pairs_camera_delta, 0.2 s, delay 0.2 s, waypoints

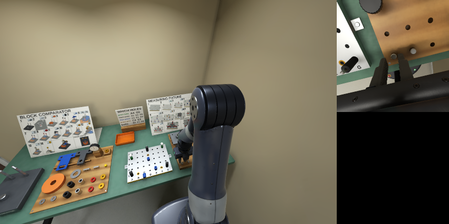R 87 301 700, 0 79 61, 97 -16 21, 23. Base. Camera 706, 0 -79 -61

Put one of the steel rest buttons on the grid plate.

position x=+0 y=+12 z=+9 rotation rx=-0.2 ry=+0.1 rz=-0.1 | base forward=+1 left=+0 turn_left=+0.0
